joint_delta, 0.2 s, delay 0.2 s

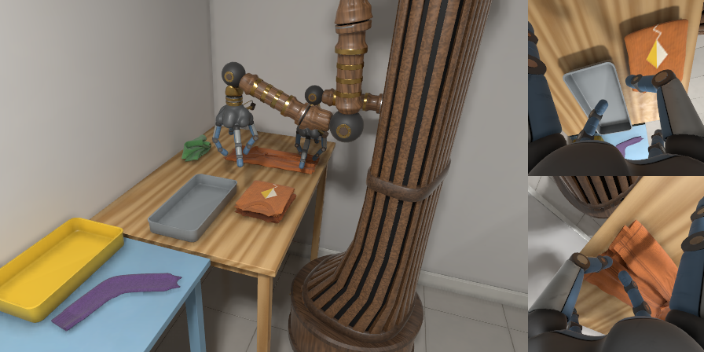R joints 3 -20 -25 110 -8 -91 0, 348 -68 849, 0 0 -100, 94 34 0, 23, tips 0 -23 180, 145 0 158, 0 20 179, -146 0 158. L joints 30 -11 -11 124 -2 -114 30, 418 344 993, 0 0 -100, -65 -76 0, 54, tips 0 37 179, 146 0 158, 0 -37 178, -142 0 161. Torso joints 619. Base. Camera -482 1291 1580, 55 -69 -47, -77 -63 2

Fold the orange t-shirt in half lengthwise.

R504554478464516484522507t500498499i501500499m500505500r499500500 L500500500500500500500501t500500500i500500500m500500500r496500496 B500500500
